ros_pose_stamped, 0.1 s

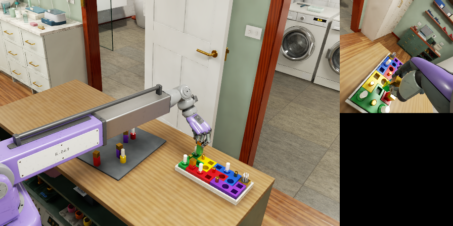R 848 -8 153, 0 0 -100, 24 -97 0, 17, tips 15 32 122, 23 65 123, 7 63 123, -8 29 64, -17 30 56. Base. Camera 9 -794 982, 55 66 -52, 78 -62 5
pose: {position: {x: 0.8482, y: -0.0079, z: 0.1535}, orientation: {x: -0.993, y: -0.119, z: 0.000, w: 0.001}}
gripper: {position: 0.0173}
thumb: {thumb_x: 0.0148, thumb_y: 0.0316, thumb_z: 0.1220}
index: {index_x: 0.0233, index_y: 0.0645, index_z: 0.1225}
middle: {middle_x: 0.0066, middle_y: 0.0632, middle_z: 0.1230}
ring: {ring_x: -0.0076, ring_y: 0.0286, ring_z: 0.0645}
little: {little_x: -0.0166, little_y: 0.0304, little_z: 0.0563}
base: {forward: 0.0000, left: 0.0000, turn_left: 0.000}

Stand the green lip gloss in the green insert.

pose: {position: {x: 0.8482, y: -0.0072, z: 0.1503}, orientation: {x: -0.992, y: -0.127, z: 0.002, w: 0.005}}
gripper: {position: 0.0024}
thumb: {thumb_x: 0.0158, thumb_y: 0.0462, thumb_z: 0.1169}
index: {index_x: 0.0225, index_y: 0.0575, index_z: 0.1210}
middle: {middle_x: 0.0060, middle_y: 0.0543, middle_z: 0.1193}
ring: {ring_x: -0.0078, ring_y: 0.0288, ring_z: 0.0637}
little: {little_x: -0.0159, little_y: 0.0306, little_z: 0.0579}
base: {forward: 0.0000, left: -0.0001, turn_left: 0.000}
